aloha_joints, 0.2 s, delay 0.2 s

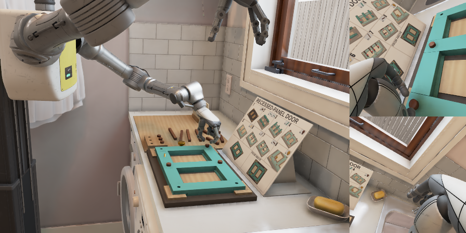R joints 79 74 -38 94 -104 95 -141, 626 -316 528, 0 0 -100, 99 -11 0, 104, tips 9 -10 133, 25 112 135, 7 113 135, -11 113 131. L joints 39 43 -54 101 43 -56 24, 661 153 67, -2 1 -100, -80 60 2, 12, tips 16 -30 122, 19 -69 122, 7 -48 72, -11 -44 64. Torso joints 916. Base. Camera 423 -1147 560, 7 96 -28, 100 -6 5
[0.689, 0.750, -0.937, 1.766, 0.753, -0.976, 0.410, 0.11, 0.016, -0.030, 0.122, 0.019, -0.069, 0.122, 0.007, -0.048, 0.072, -0.011, -0.044, 0.064, 1.380, 1.299, -0.658, 1.635, -1.819, 1.666, -2.453, 1.00, 0.009, -0.010, 0.133, 0.025, 0.112, 0.135, 0.007, 0.113, 0.135, -0.011, 0.113, 0.131, 0.916, 0.000, 0.000, 0.000]

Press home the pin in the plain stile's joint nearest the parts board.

[0.775, 0.754, -0.974, 1.750, 0.883, -1.145, 0.402, 0.12, 0.016, -0.030, 0.123, 0.018, -0.071, 0.123, 0.007, -0.048, 0.079, -0.011, -0.044, 0.071, 1.381, 1.299, -0.658, 1.635, -1.819, 1.667, -2.454, 1.00, 0.009, -0.010, 0.133, 0.025, 0.112, 0.135, 0.007, 0.113, 0.135, -0.011, 0.113, 0.131, 0.915, 0.000, 0.000, 0.000]
